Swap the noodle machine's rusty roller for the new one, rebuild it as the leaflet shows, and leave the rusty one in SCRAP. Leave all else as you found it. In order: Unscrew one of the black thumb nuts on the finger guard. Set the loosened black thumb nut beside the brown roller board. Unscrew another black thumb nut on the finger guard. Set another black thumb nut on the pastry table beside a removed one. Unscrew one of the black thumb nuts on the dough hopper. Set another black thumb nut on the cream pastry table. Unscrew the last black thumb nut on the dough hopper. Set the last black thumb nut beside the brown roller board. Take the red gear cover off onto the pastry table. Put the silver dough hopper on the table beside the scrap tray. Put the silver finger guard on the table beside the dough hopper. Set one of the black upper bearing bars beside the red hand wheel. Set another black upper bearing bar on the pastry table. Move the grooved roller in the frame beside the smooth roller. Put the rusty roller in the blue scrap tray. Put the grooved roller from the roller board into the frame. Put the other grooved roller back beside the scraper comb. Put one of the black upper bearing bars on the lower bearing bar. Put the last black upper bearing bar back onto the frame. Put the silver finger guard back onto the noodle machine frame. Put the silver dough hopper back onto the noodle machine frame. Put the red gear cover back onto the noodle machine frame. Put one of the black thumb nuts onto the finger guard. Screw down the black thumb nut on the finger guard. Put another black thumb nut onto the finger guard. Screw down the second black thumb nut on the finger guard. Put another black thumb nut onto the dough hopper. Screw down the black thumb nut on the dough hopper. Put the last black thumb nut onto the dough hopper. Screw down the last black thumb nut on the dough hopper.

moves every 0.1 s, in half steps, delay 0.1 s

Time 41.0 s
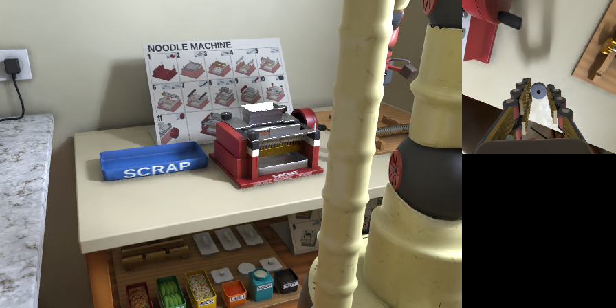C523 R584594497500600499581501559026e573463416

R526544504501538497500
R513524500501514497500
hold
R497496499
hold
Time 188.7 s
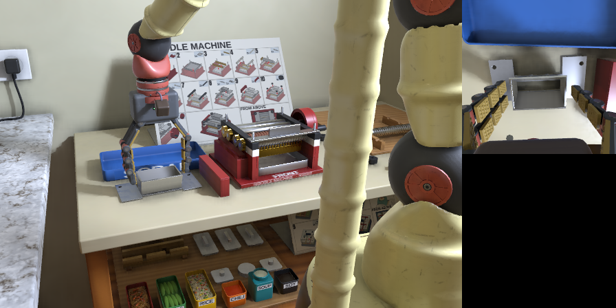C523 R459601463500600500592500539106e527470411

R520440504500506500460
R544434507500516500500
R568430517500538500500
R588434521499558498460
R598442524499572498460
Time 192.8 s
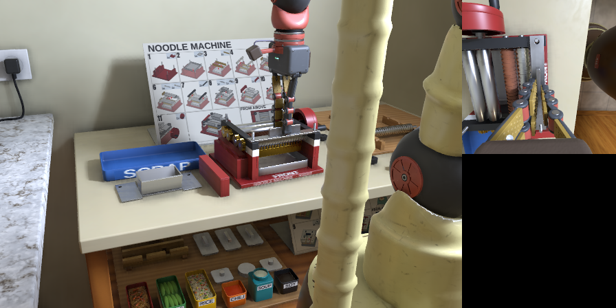C523 R529580479500600500539500408005e562458395

hold
R502478499
R502460499
R499442498
R493438492
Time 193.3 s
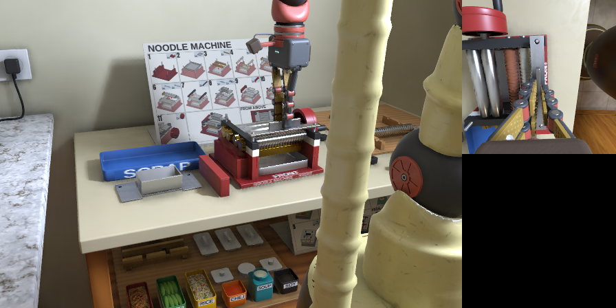C523 R528574479500600500539500408005e563457393

R469434480
R441438466
R419454454
R408474447
R406496445
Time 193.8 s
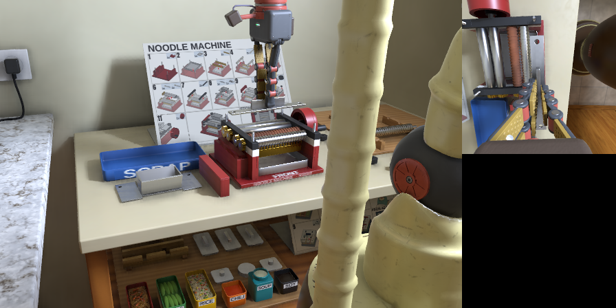C523 R516562472501600501539500408005e563455387

R406508445
R408520447
R410528446
R413540447
R416548451
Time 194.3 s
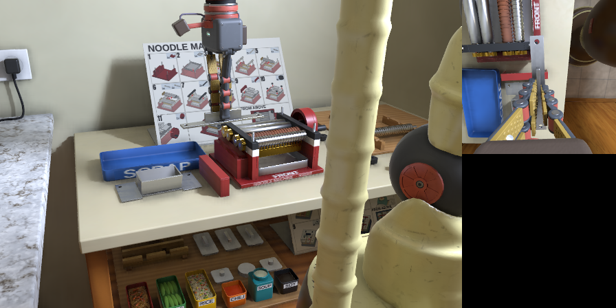C523 R492566459501600500539500408005e559456389

R421558453
R426566456
R435578459
R443586465
R458592473
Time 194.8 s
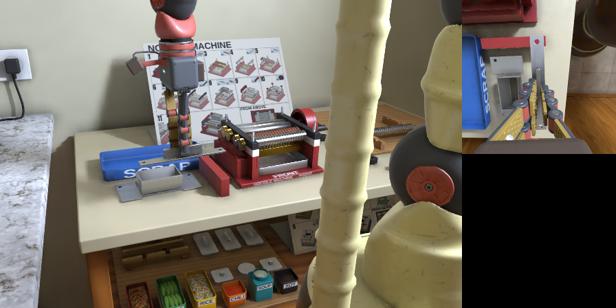C523 R472583449501600500539500408005e546459395

R473592481
R488576489
R496552495
R501526497
hold
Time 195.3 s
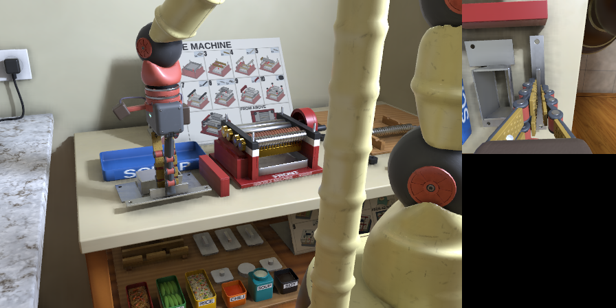C523 R466601446500600500539500408005e535465401

hold
hold
hold
R502498499
R502502499
R502506499
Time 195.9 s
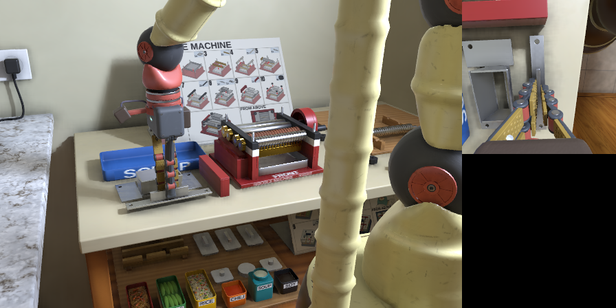C523 R466602446500600500539500408005e534466402

R502508499
R502506499
R504506499502500499500
R504506499
R503508497
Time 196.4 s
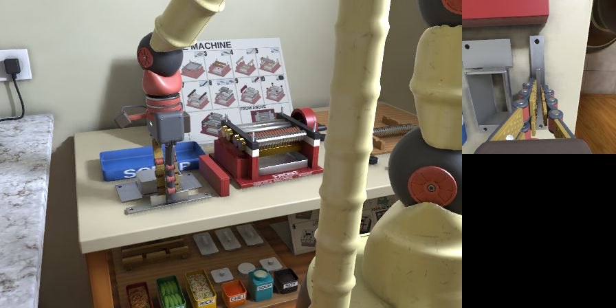C523 R466605446500600500539500408005e533467402

R504496499
hold
hold
hold
hold
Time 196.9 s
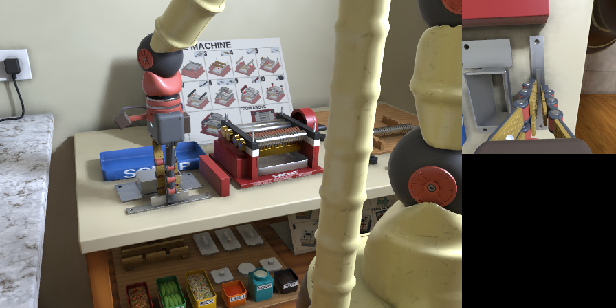C523 R466605446500600500539500408005e532467402

hold
R501496497500500500516
hold
hold
hold
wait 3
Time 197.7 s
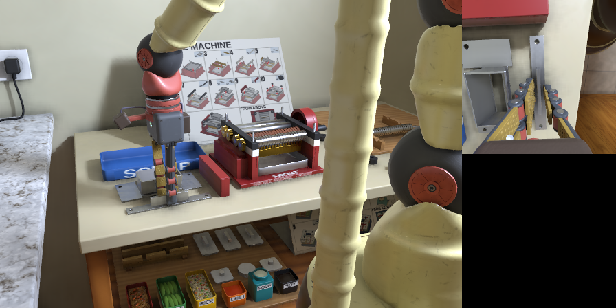C523 R466605446500600500539500408019e532467402

hold
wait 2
R504478499
R504458499500500500503
R505434503500498500500
R512424505500494500500
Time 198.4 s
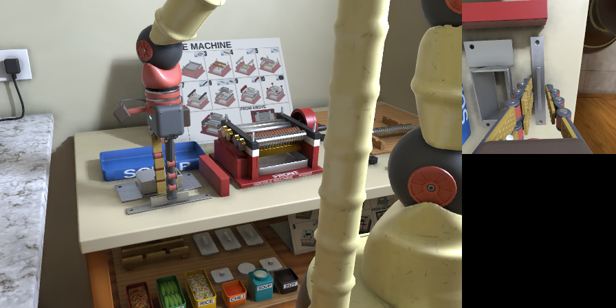C523 R467598446500600500540500408022e536465400

R526410517503482501500
R547406530503468503500
R568414544506452505500
R582428554506442505500
R590448560506438505500
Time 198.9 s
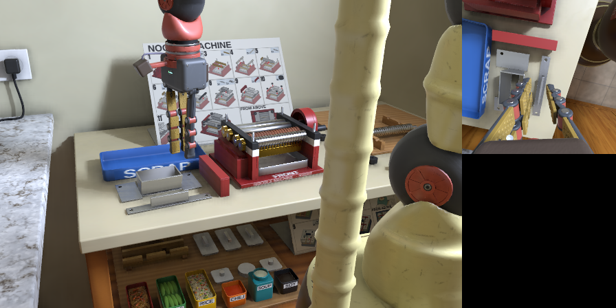C523 R479578454496600504566505425025e552458393

R593458563506438506500
R597470564506436506500
R600476566504436507500
R600486567504436507500
R601490569504436507500
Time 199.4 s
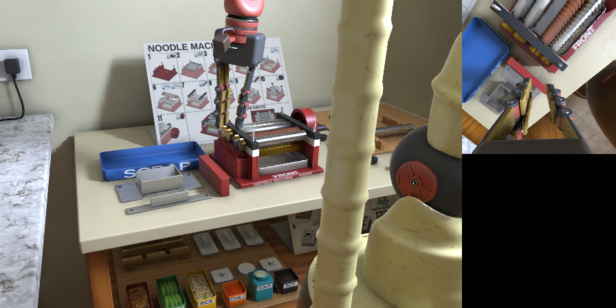C523 R500571468488599503593512465025e561456389

R600496567502436508500
R600500567502438508500
R602506567500438508500
R602510567500442508500
R600516566500452506500
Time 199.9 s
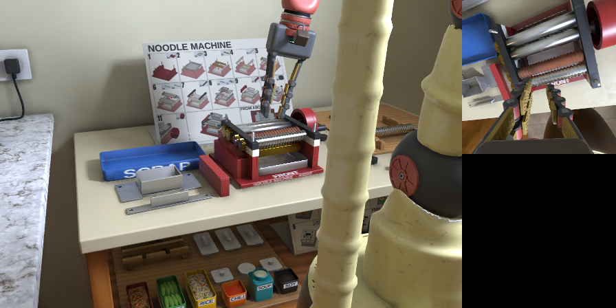C523 R525571485480598496596520518025e563457395

R592520562501466504500
R573520547500480500500
R551520530501490497500
R526512515501496497500
hold
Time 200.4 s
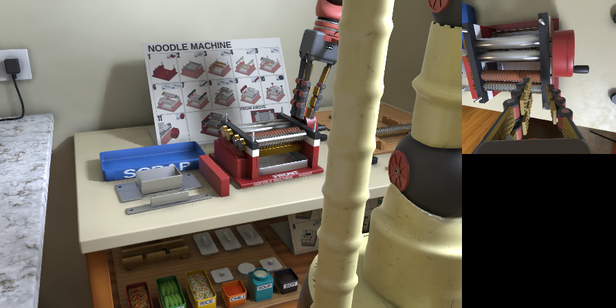C523 R544576497479597491589523538025e566461410

hold
hold
hold
hold
R499500498
hold
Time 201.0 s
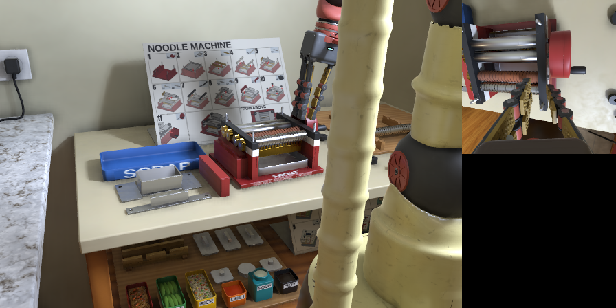C523 R544576497479597491590522538025e566461411

hold
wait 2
R504502499
R504506499
R504510499
R503510497
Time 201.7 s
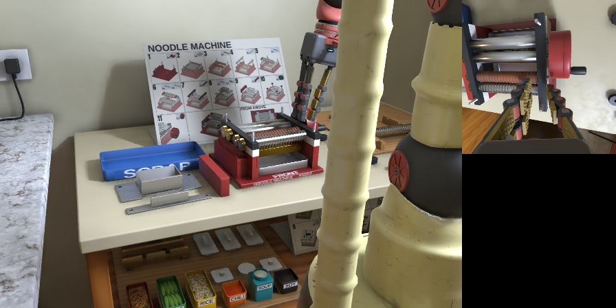C523 R544578497479597491590522538025e566461411

R503508497
R501508497
R501506497
R501508497
R501506497
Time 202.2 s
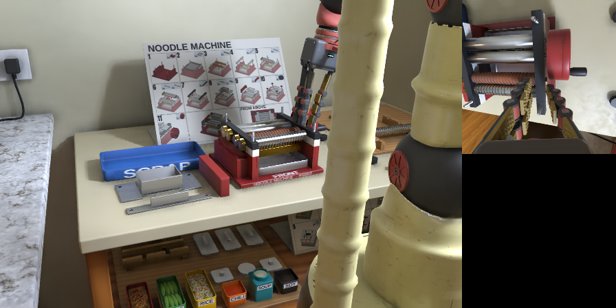C523 R544581497479597491590522538025e566462412

R499508498
R499508498
R501506497
R502502499
hold
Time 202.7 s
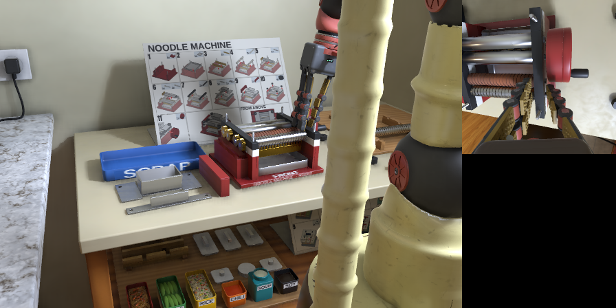C523 R544583497479597491590522538025e565462413

R502498499500500500485
R501498497
hold
hold
R502498499
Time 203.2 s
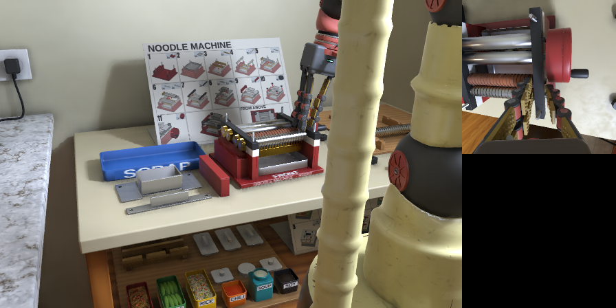C523 R544583497479597491590522538017e565462413

hold
hold
hold
R501498497500500500504
hold
R501486497
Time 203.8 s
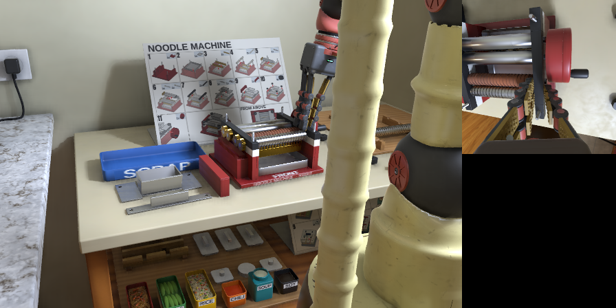C523 R544583497479597491589523539016e565462414

R502468499
R502452499
R501446497
R503440497
R506432500
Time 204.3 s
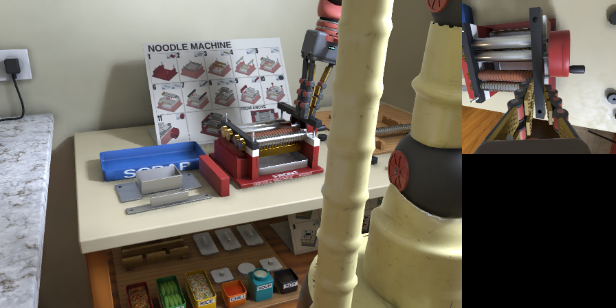C523 R544575497479597491590522538016e566460410

R525422501
R550418499
R577436499
R596470500
R601514500
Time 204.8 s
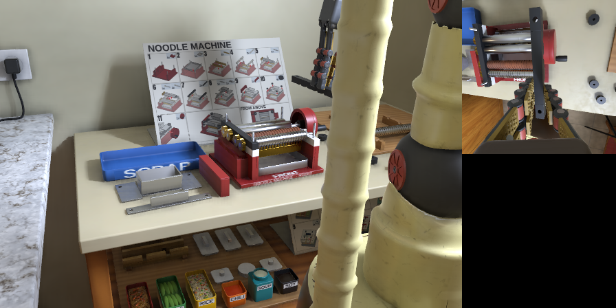C523 R555558497479597492589523539016e568457404

R592548501
R571578501
R548594500
R524606497
R507608496
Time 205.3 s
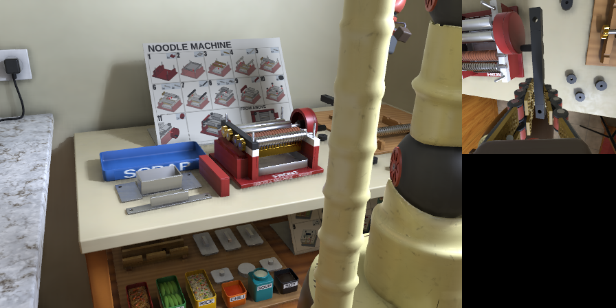C523 R574576498479597490589523538016e574461412

R501608496
R499604496
R499586496
R499564496
R501534497
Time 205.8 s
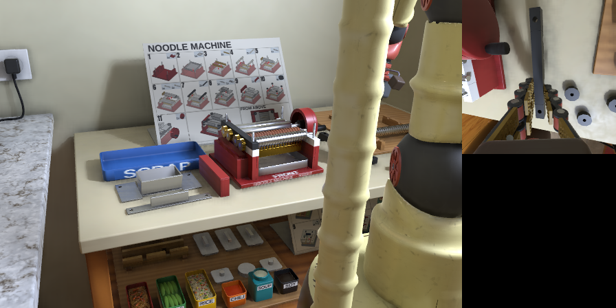C523 R574600497479597490589523538016e575467423

hold
R499500496
hold
hold
hold
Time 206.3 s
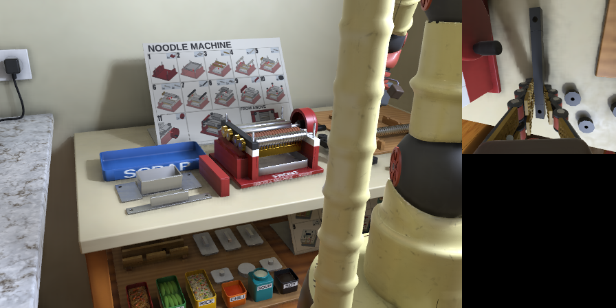C523 R574602497479597491589522539016e575468423

hold
R499498498
R499502498
R499506498
R499508498
R499508498
R499508498
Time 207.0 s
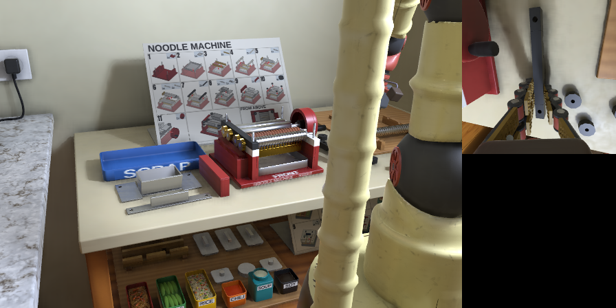C523 R574604497479597491589523539016e576469424

R499506498503502501500
R499506498
R499496498500500500500
hold
hold
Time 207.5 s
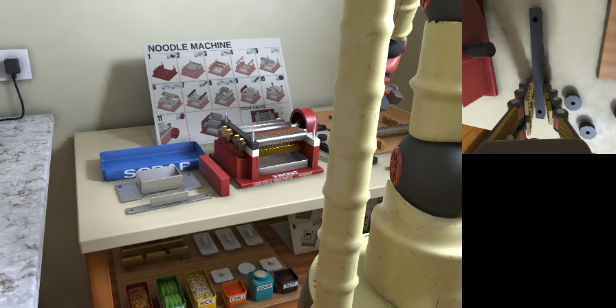C523 R574605497479597491590523538016e576469425

hold
hold
hold
R499498498500500500514
R501498497500500500509
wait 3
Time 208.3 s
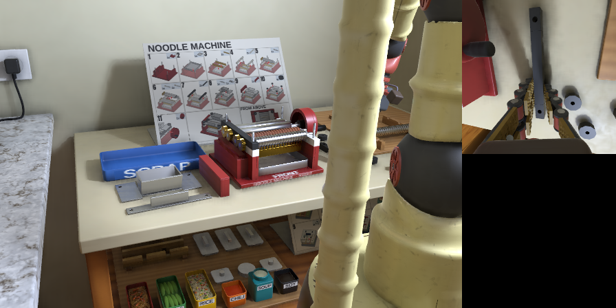C523 R574605497479597491590523538018e576469425

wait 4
R499496496
hold
R497496497
hold
R499496498
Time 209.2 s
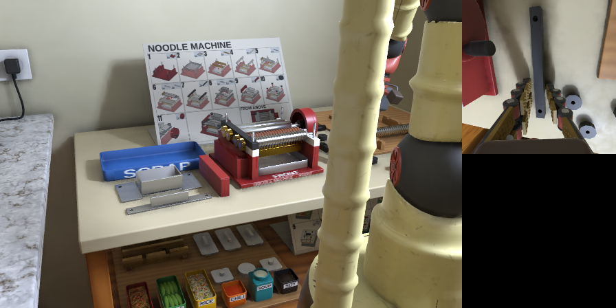C523 R574605497479597491590523538025e576469425

hold
hold
R499478498
R497456497
R493426498
R484412495
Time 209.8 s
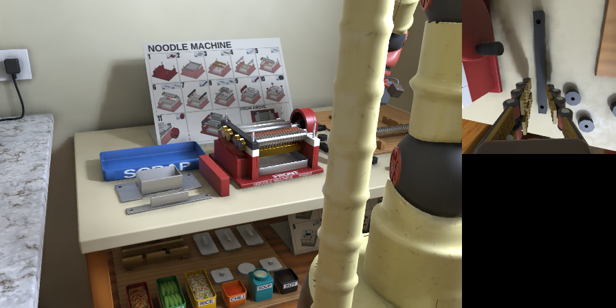C523 R574599497479597491590523538025e575468423

R463400495
R438402490
R415412489
R402428486
R391448485
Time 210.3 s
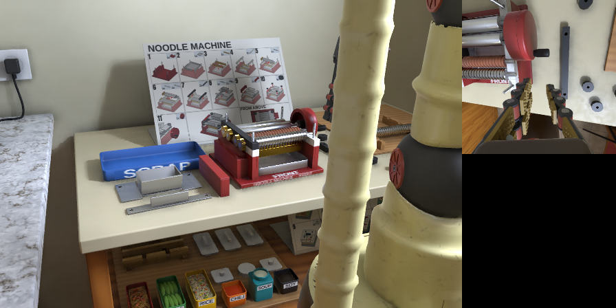C523 R558576495480598492590522538025e569460408

R386460483
R381474482
R380484483
R378494483
R380504483
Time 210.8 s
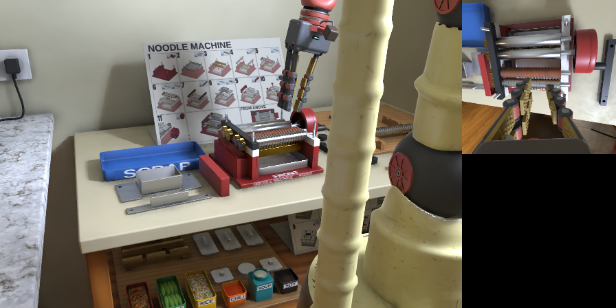C523 R531570492480598491590522538025e564458405

R382514484501500502500
R392524483
R419530487
R449530491
R478518496
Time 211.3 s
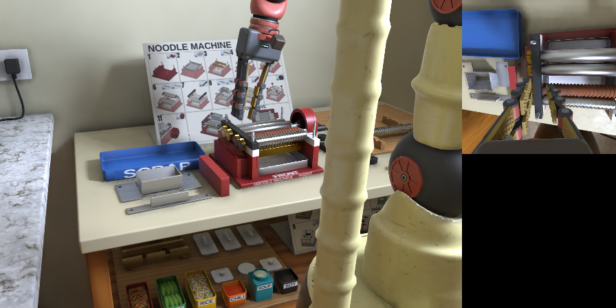C523 R506575489480598492590521538025e556460408

R493506498
hold
hold
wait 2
R504498501
hold
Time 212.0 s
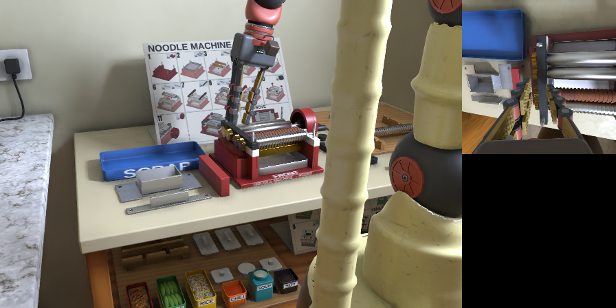C523 R503577489479597492590522538025e555461409

hold
R504496499
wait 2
R502500499
R502504499
R502506499
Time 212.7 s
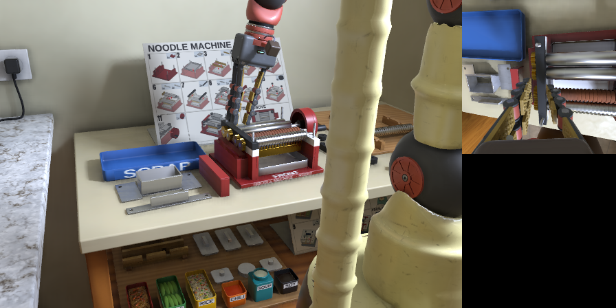C523 R504577489479597492590523538025e555461410

R501508497
R501508497
R503508497
R504506499
R504508499
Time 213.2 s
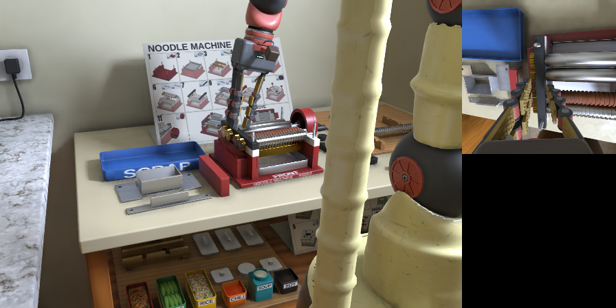C523 R504580489479597492590522538025e555462411

R502508499
R502508499
R501506497
R503508497
hold
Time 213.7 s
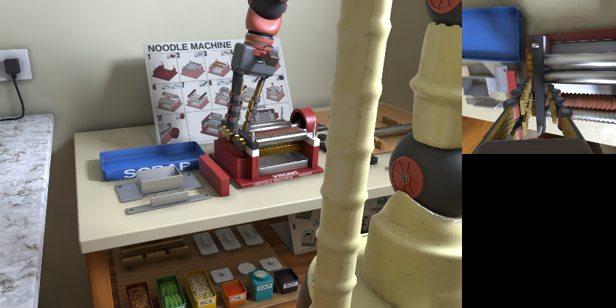C523 R504582489479597492590523538025e554462412

R504502499
R502498499
hold
hold
hold
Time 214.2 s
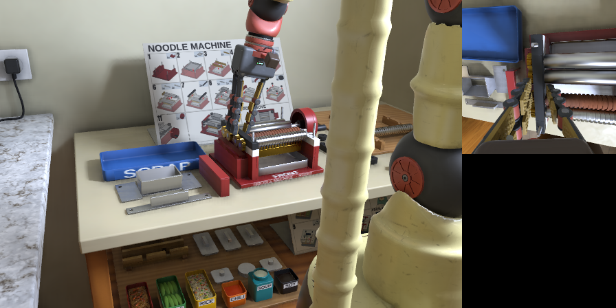C523 R504583489479597492590523538025e554462412

hold
hold
R502496499500500500485
hold
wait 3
R504498499
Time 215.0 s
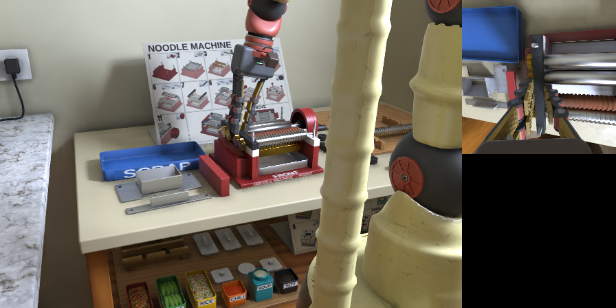C523 R504583489479597492590522538017e554462412

hold
hold
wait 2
R504480499
R504460499
R502444499
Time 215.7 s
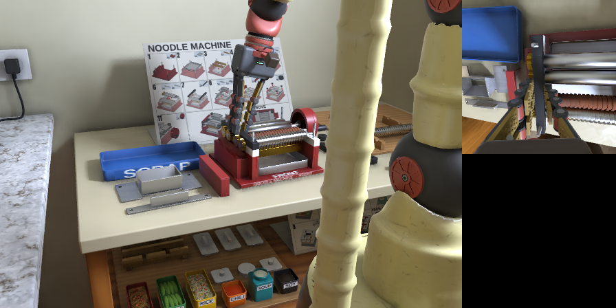C523 R504582489479597491590523538016e554462412

R503442495
R512438484498508501500
R524440468498522501500
R538456453500540500500
R543476443499554498500
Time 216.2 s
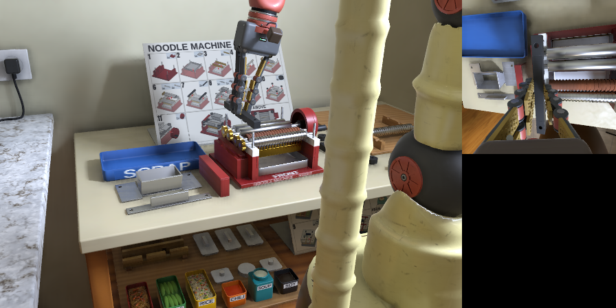C523 R506568485478597493593523529016e560457399

R543496443499560498500
R540510446499562498500
R539522450497562499500
R538530453497564499500
R535536456500564500500
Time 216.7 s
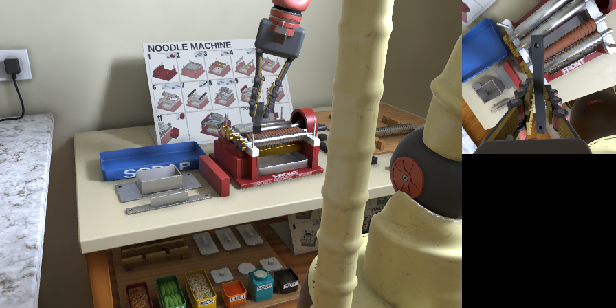C523 R515569473478597504596523484016e566456383

R531540459502562499500
R529546464499562498500
R526552469499564498500
R521558475500564500500
R518560478500562500500
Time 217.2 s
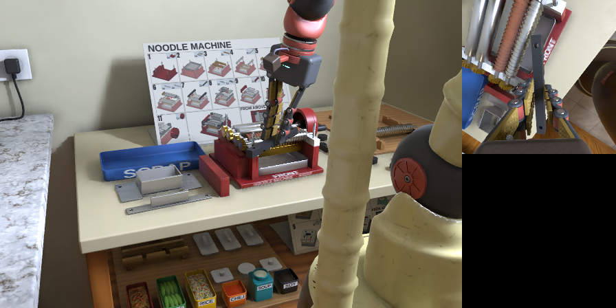C523 R522580463483597515573522436016e571457373

R517568482500560500500
R514574485500556500500
R510566491500540500500
R505552494500520500500
R503526497
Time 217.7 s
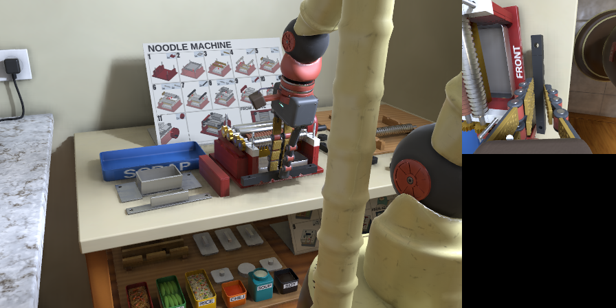C523 R525598460492598521535522409016e568458379

R503508497
hold
hold
hold
R503500501
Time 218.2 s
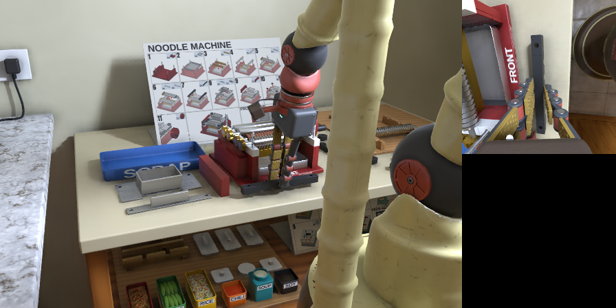C523 R525601459492597521533522408016e566459382

R502504499502502499500
R502506499
R501506497
R504506499
R504508499
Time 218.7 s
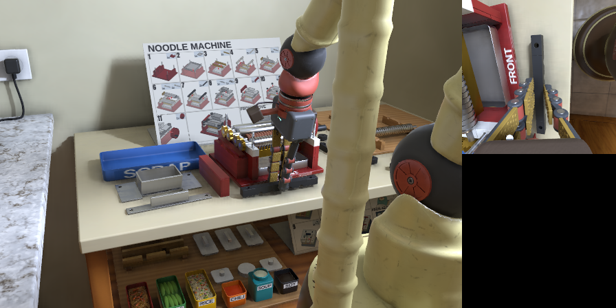C523 R525603459493597522532523408016e566459383

R502508499
R502508499
R502496499
hold
hold
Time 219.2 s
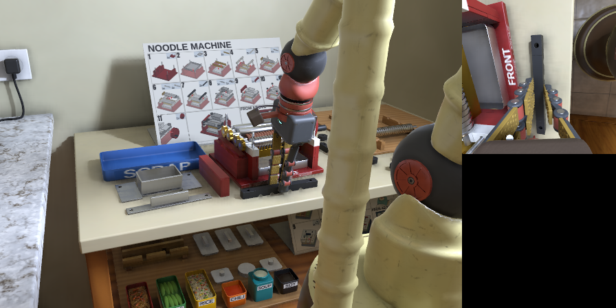C523 R525604459493597522532523408016e565460384

R503498497
hold
hold
R502498499500500500514
R502498499500500500509
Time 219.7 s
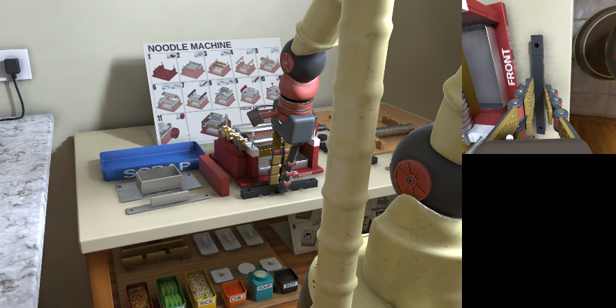C523 R525604459493597522532523408016e565460384

hold
hold
hold
R502496499
hold
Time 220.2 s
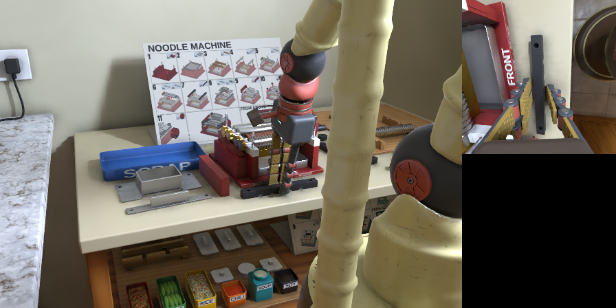C523 R525604459493597522532523408025e565460384

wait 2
R502480499
R502462499500500500507
R503438501505498503500
R503424503510498505500
R503408510519496509500
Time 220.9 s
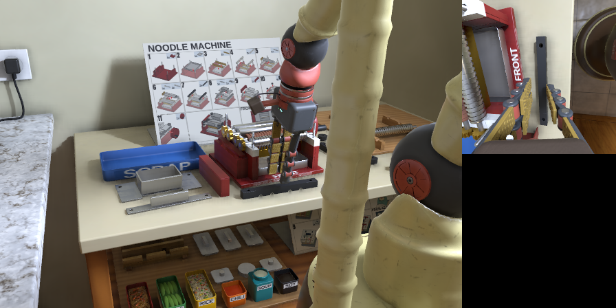C523 R525596460492597524533525409025e568458379

R503400518526496511500
R505406536528494510500
R506426553526494511500
R505466570524494511500
R508504573522496510500
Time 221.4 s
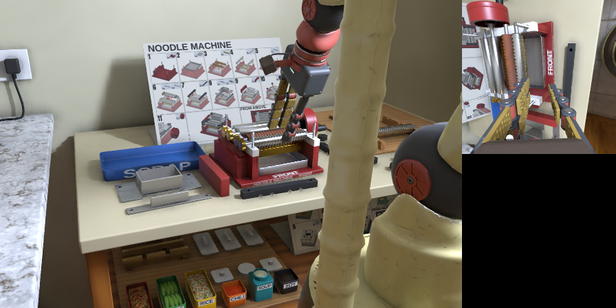C523 R526575468482588543533547418032e578459360

R509528558516498505500
R507528537511500503500
R507518515
R505504503503500501500
R504498499
